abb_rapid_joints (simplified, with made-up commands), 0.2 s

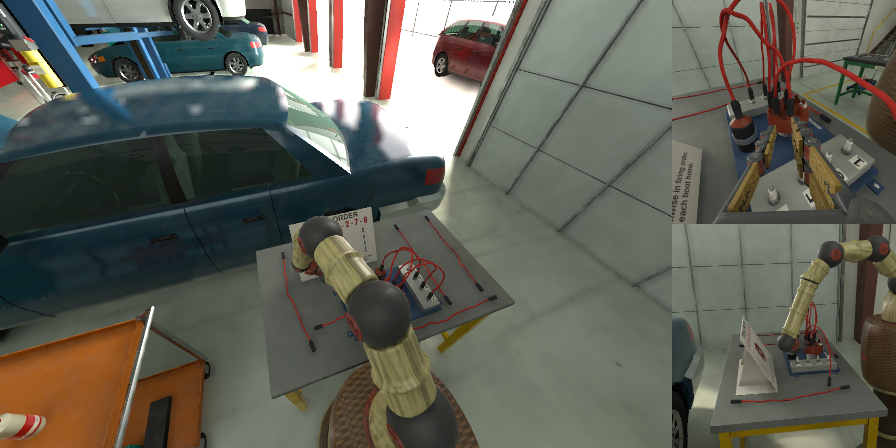R joints -12 46 37 73 -46 85 -18, 497 -100 125, -44 -83 -36, -88 47 -1, 25. Torso joints 384. Base. Camera 58 167 1010, 66 -23 -71, -32 -95 0
MoveAbsJ [-12.3,46.0,37.1,72.8,-45.7,85.1,-17.8], v10, fine, tool0;
g_MoveTo 25.0;
Set_torso [384.3];
Set_base [0.0,0.0,0.0];

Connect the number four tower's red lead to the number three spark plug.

MoveAbsJ [-16.2,43.5,37.0,73.7,-39.5,80.8,-17.9], v300, fine, tool0;
g_MoveTo 42.0;
Set_base [0.0,0.1,0.0];
